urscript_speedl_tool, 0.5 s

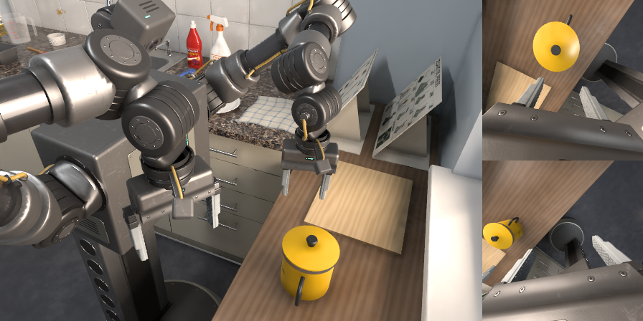R -93 431 383, 0 100 0, -84 0 -55, 110. L 144 533 601, 0 100 0, -99 0 15, 70. Base. Camera 1629, 1 60 80, 100 -1 0

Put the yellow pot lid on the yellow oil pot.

halt
